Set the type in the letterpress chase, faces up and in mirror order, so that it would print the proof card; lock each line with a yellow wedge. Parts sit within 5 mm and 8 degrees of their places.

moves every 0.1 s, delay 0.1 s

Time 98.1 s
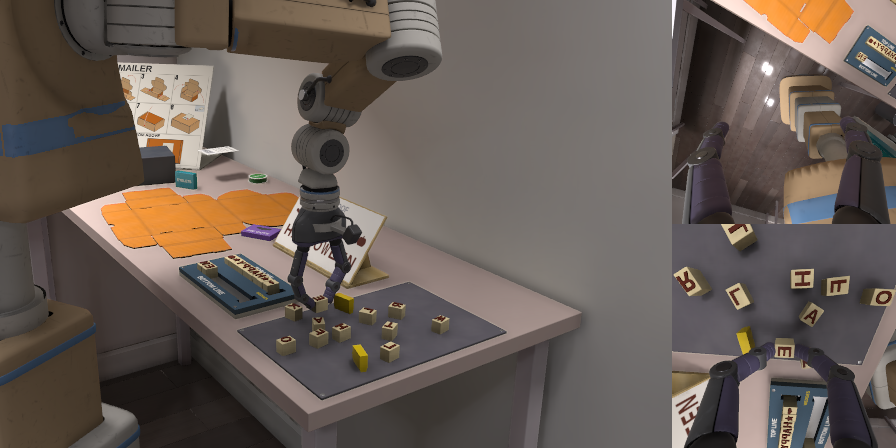C518 R492616522500600500421500439017t500484646i500517647e517515486 L368534574500600500590500457126t500575646i500426647e315462581

R476483515t500525487i500464479
R463490526500501500500
R451494534
R443496540500502500500e463504558
R439498541e455502559
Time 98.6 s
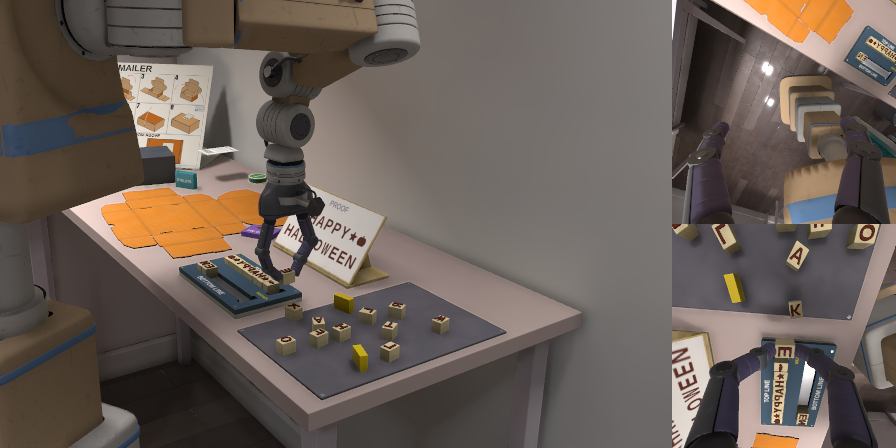C518 R476610534500600500420500440016t500484646i500517646e511512499 L368534574500600500590500457126t500575646i500426647e315462581

R441500540500502500500e452505551
R447504536
R455506530
R469508519
R484506510501501500500
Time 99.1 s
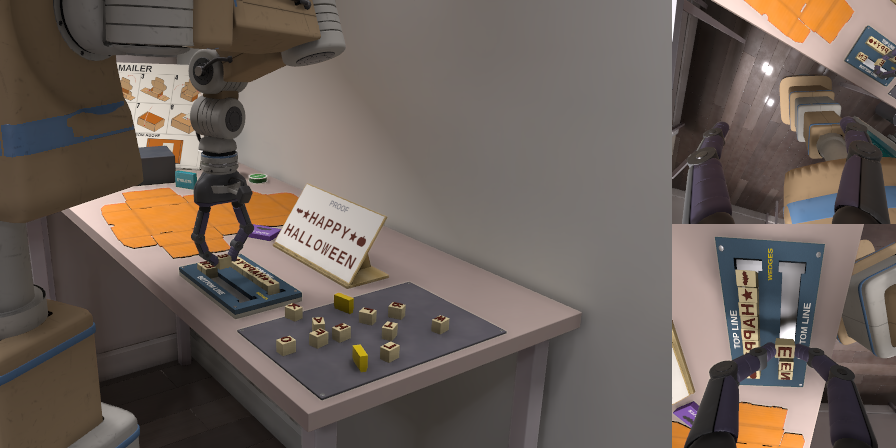C518 R449612552500600499419500442016t500484646i500517646e488516523 L368534574500600500590500456126t500575646i500426647e315462581

R494503503
hold
hold
R501499499
R500500500
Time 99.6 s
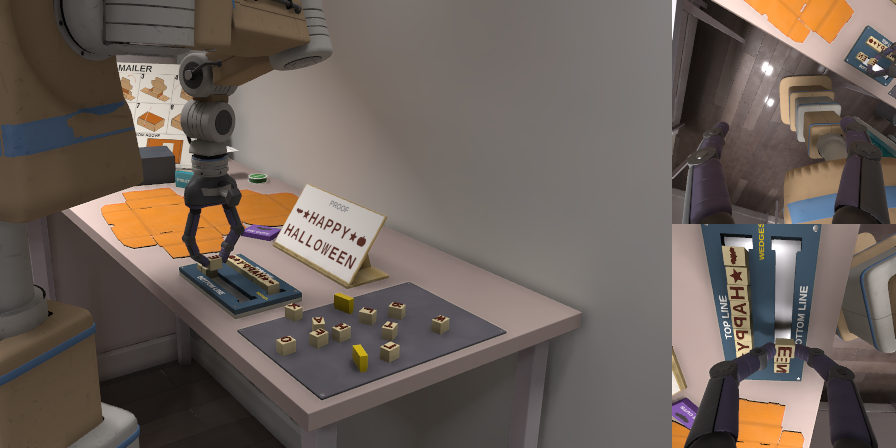C518 R447614554500600500418500442016t500484646i500517646e483518526 L368534574500600500590500456126t500575646i500426647e315462581

R500505502
R500510503
R500511503
R499510502
R499506501
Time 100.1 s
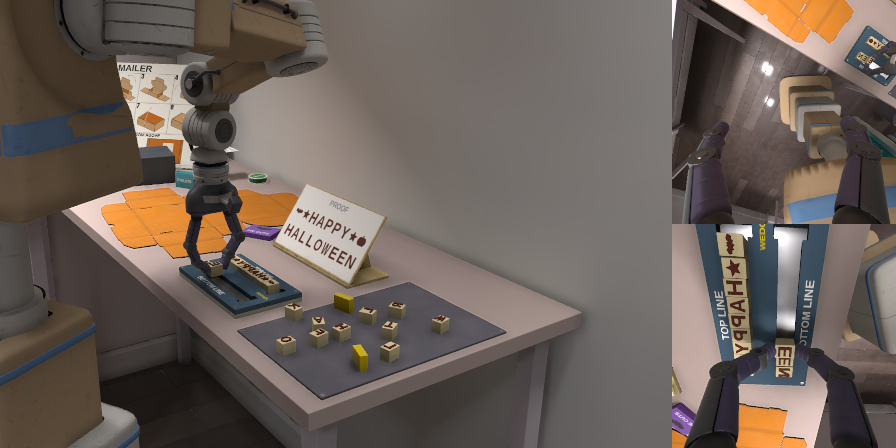C518 R447618556500600500418500442016t500484646i500517646e482520526 L368534574500600500590500457126t500575646i500426647e315462581

R500503500
R500501499
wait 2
R500500499t500513495i500480492
Rt500501500i500499500
R500500500t500498500i500502500
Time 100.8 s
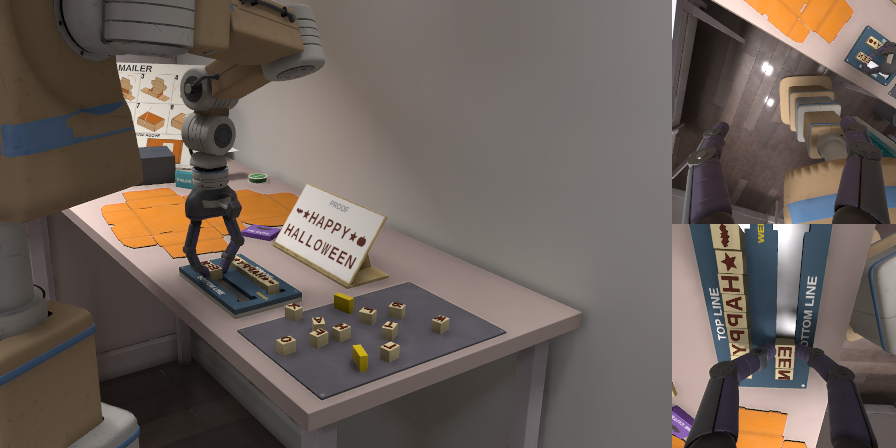C518 R446619556500600500418500442016t500484646i500517646e481521526 L368534574500600500590500457126t500575646i500426647e315462581

R500499499t500496500i500504500
R500494499t500491500i500507500
R501487498t500490500i500508500
R503483497500503500500t500494500i500505500
R509482495500508500500i500502500
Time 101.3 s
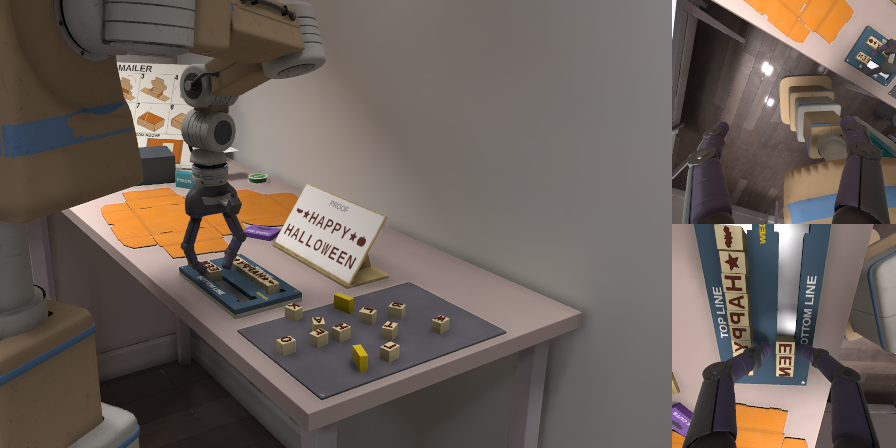C518 R446617556500600500418500442032t500475646i500524647e481520526 L368534574500600500590500457126t500575646i500426647e315462581

R522486488500520500500t500501500
R536491481500532500500
R548494475500543500500e541499469
R556494472500550500500e544498462
R558495471500553500500e542498457
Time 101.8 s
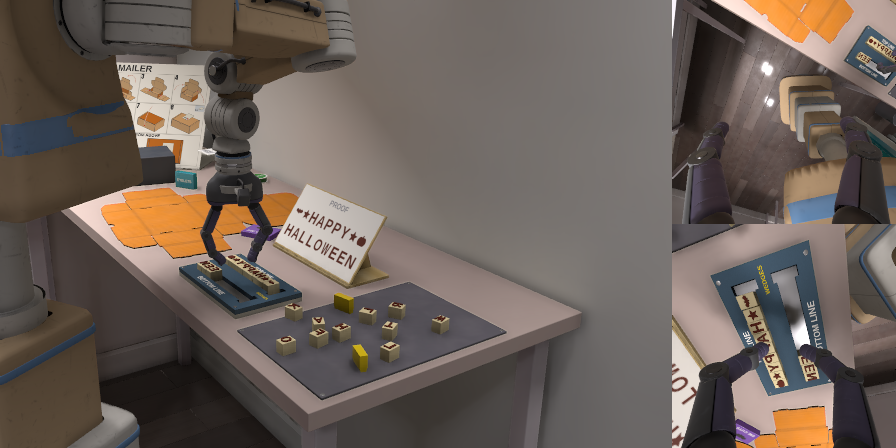C518 R459611550500600500402500481036t500474646i500526647e495518518 L368534574500600500590500456126t500575646i500426647e315462581

R559496470500554500500e538499454
R558497470500553500500
R557498471500552500500
R557499472500553500500
R558499472500553500500
